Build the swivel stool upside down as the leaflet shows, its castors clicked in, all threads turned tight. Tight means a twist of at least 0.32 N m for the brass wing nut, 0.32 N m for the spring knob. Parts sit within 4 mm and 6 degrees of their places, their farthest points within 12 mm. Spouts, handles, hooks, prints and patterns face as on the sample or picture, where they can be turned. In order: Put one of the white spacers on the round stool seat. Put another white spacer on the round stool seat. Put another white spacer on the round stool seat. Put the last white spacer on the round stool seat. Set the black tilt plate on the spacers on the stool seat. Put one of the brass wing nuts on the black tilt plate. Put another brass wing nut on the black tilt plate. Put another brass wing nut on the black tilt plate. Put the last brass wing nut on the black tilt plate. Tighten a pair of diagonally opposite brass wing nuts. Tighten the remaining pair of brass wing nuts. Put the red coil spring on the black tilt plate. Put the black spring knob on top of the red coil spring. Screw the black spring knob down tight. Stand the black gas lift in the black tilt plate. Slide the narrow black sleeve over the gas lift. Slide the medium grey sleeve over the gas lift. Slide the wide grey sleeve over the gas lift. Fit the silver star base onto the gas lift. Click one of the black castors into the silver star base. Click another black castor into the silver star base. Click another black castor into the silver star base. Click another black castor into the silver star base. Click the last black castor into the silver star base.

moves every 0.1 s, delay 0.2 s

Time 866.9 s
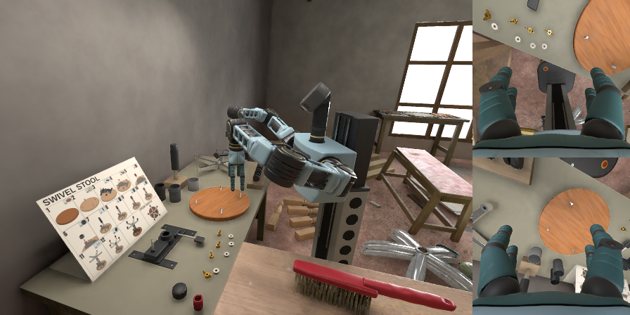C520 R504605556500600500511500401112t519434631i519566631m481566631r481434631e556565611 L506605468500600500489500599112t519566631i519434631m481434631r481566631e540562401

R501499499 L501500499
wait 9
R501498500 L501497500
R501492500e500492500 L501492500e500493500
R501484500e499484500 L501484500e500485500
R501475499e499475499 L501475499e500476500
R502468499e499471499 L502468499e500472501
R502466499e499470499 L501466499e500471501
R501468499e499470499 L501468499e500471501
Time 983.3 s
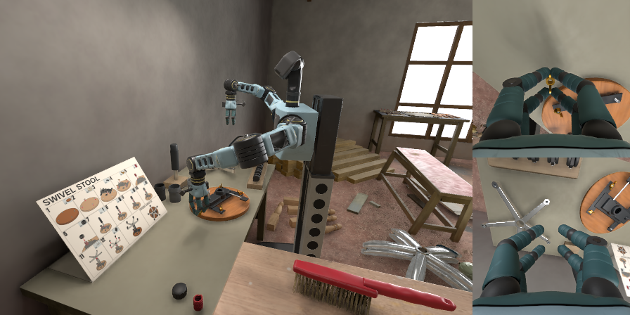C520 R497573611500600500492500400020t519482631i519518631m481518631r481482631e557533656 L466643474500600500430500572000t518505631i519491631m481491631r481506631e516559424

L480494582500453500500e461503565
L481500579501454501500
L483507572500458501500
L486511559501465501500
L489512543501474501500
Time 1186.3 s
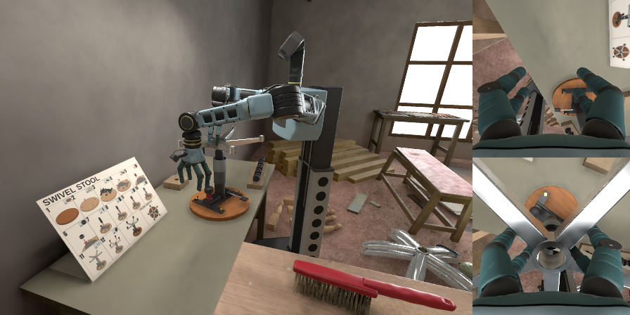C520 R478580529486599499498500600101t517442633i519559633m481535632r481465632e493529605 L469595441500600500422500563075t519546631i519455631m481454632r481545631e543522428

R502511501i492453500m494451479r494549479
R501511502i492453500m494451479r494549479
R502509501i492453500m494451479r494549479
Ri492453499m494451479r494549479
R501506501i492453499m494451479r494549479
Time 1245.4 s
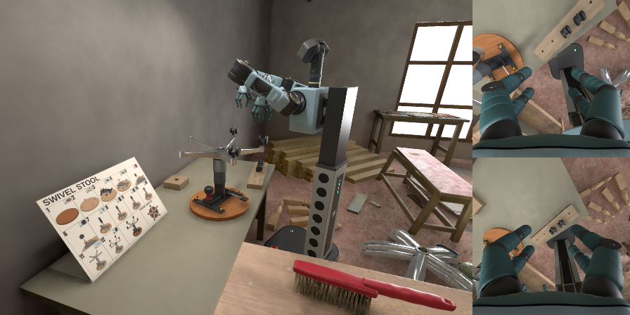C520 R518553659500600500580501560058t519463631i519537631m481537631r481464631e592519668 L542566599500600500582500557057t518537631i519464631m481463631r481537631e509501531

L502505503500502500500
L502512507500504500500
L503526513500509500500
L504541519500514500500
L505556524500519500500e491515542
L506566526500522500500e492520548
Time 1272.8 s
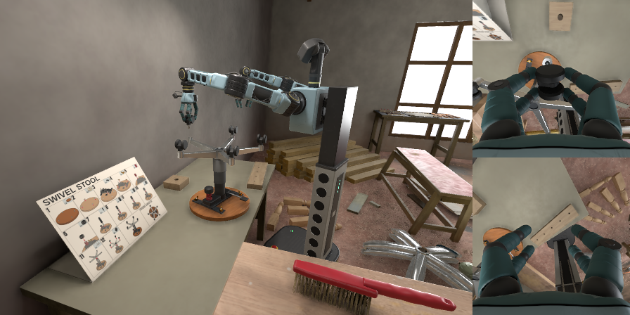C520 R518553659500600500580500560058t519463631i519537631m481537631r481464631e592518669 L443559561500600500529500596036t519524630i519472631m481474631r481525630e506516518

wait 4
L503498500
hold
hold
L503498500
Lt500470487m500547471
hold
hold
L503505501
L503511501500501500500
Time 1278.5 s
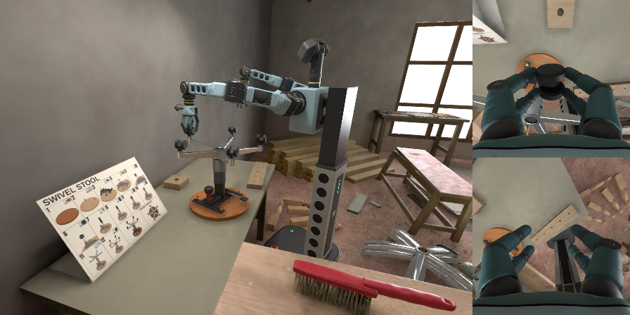C520 R518553659500600500580500560058t519463631i519537631m481537631r481464631e592518669 L444576561501600500533500594036t519525630i519473631m481475630r481525630e505522515

hold
hold
hold
hold
Lt499475491i500538483m500536482r500464483
Lt500491498i500514496m500514496r500487496
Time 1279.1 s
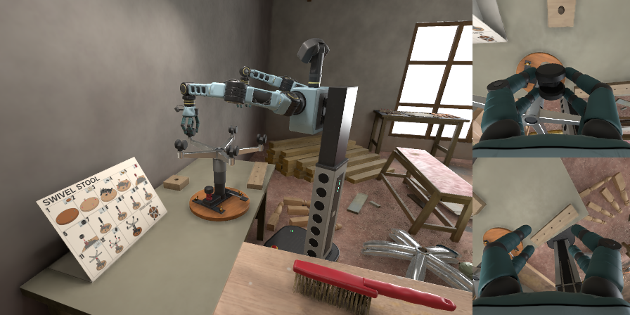C520 R518553659500600500580500560058t519463631i519537631m481537631r481464631e592518669 L444577561502600499533501594037t520525630i519472631m481475630r481526631e505522516

Lt500501500i500499500m500499500r500501500
Lt500503500i500497500m500497500r500503500
Lt500505500i500496500m500496500r500505500
Lt499510500i500491500m500490500r500510500
Lt499509501r500510500
Lt499505501i500496500r500506500
Lm500497500
hold
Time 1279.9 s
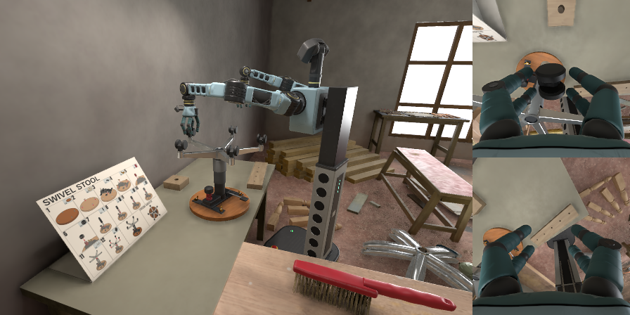C520 R518553659500600500580500560058t519463631i519537631m481537631r481464631e592518669 L444577561502600499533501594055t519535630i519464631m481466631r481535631e505522516

L502498500
L502492500
L502485500
L503474500
L507465498
L519460493
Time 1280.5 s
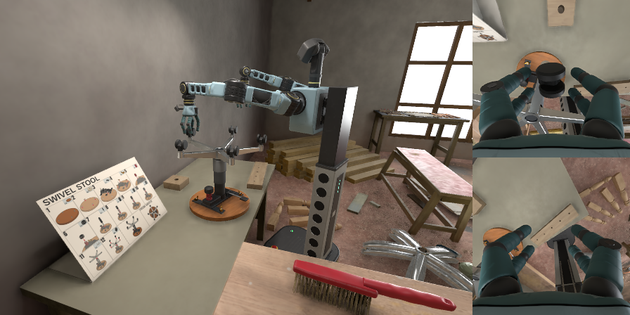C520 R518553659500600500580500560058t519463631i519537631m481537631r481464631e592518669 L444575561502600499533500594058t519536631i519463631m481463631r481537631e505521516

L534458486500500501500
L550459480
L561461475501500501500
L564468473501500501500
L561477474
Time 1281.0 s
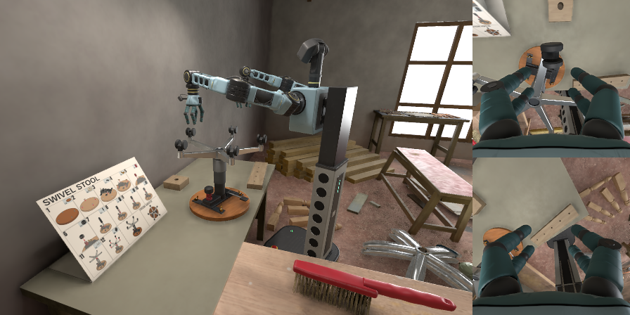C520 R518553659500600500580500560058t519463631i519537631m481537631r481464631e592518669 L452560558501600499533501594058t519536631i519463631m481463631r481537631e509520509

L549489480500500500500
L535498486
L521502492
hold
hold
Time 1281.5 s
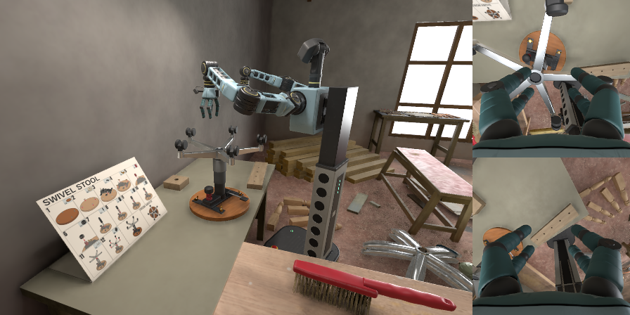C520 R518553659500600500580500560058t519463631i519537631m481537631r481464631e592519668 L473552549499600500533500594058t519536631i519463631m481463631r481537631e517529494

hold
hold
hold
hold
hold
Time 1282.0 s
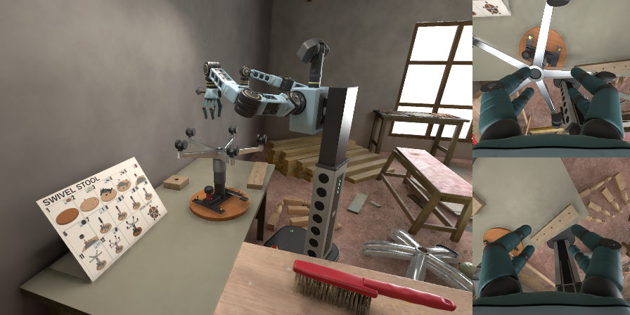C520 R518553659500600500580500560058t519463631i519537631m481537631r481464631e592519668 L475553548500600500533500594058t519536631i519463631m481463631r481537631e518531493

hold
hold
hold
hold
hold
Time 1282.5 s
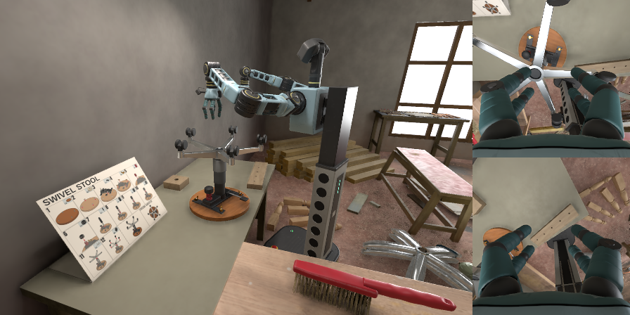C520 R518553659500600500580500560058t519463631i519537631m481537631r481464631e592519668 L475553548500600500533500594058t519536631i519463631m481463631r481537631e518531493

done
